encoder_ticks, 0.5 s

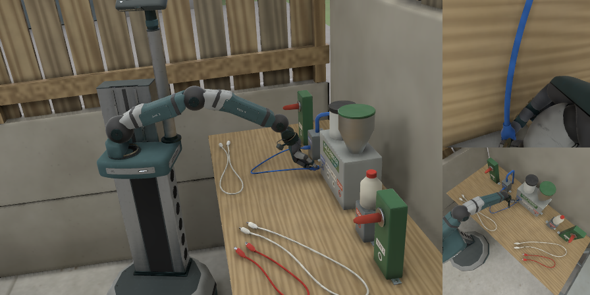R joints -98 66 53 30 -130, -12 781 875, 35 80 -48, -58 -21 -78, 2, tips 15 36 124, 16 60 125, 6 45 62. Torso joints 624. Base. Camera 1688 761 1780, -89 -19 -42, -16 98 -11
935,2800,2650,2388,565,2,15,36,124,16,60,125,6,45,62,624,0,0,2048

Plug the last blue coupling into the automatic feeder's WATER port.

934,2820,2610,2408,566,0,19,66,109,22,31,110,6,45,63,624,0,0,2048
